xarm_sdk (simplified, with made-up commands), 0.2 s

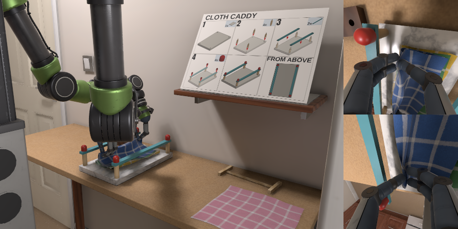R 379 163 77, 1 36 -93, -1 -93 -36, 1, tips 0 0 142, 12 19 145, -12 19 145. L 578 153 78, 0 17 -98, 0 -98 -17, 0, tips 0 3 143, 12 -12 145, -12 -14 145. Base. Camera -353 -702 501, 79 57 -24, 59 -81 1
right.set_servo_cartesian([378.7, 162.7, 76.7, -158.7, -0.2, -0.5])
right.set_gripper_position(8)
right.move_thumb(0.0, 0.3, 142.4)
right.move_index(11.5, 18.6, 145.5)
right.move_middle(-11.5, 18.6, 145.4)
left.set_servo_cartesian([578.0, 152.9, 77.9, -170.0, 0.0, -0.2])
left.set_gripper_position(0)
left.move_thumb(0.0, 3.3, 142.7)
left.move_index(11.5, -11.9, 145.3)
left.move_middle(-11.5, -14.1, 145.3)
base.move(0.0, 0.0, 0.0)

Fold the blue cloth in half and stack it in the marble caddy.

right.set_servo_cartesian([378.7, 162.7, 76.8, -158.7, -0.2, -0.5])
right.set_gripper_position(129)
right.move_thumb(0.0, -20.7, 145.3)
right.move_index(11.5, 16.7, 146.7)
right.move_middle(-11.5, 16.8, 146.6)
left.set_gripper_position(130)
left.move_thumb(0.0, 20.3, 145.7)
left.move_index(11.5, -17.4, 146.5)
left.move_middle(-11.5, -17.0, 146.2)
base.move(0.0, -0.1, 0.0)
